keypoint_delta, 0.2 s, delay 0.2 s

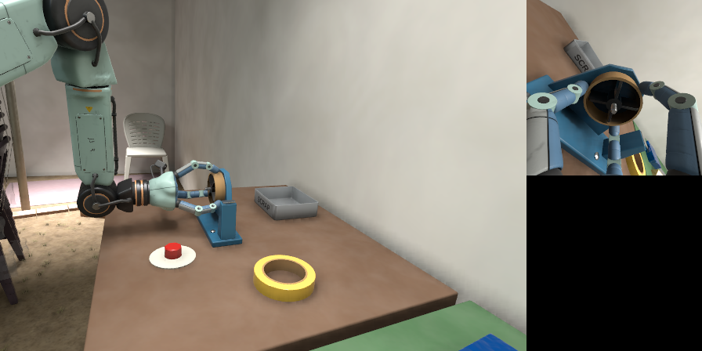R -109 233 719, 91 0 40, 35 -49 -80, 80, tips 0 -50 147, 41 24 147, -40 23 146. Base. Camera 327, 2 25 97, 100 -8 0

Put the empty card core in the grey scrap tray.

R497500499506491485493509514t500515498i482490497m516491497 B500500500
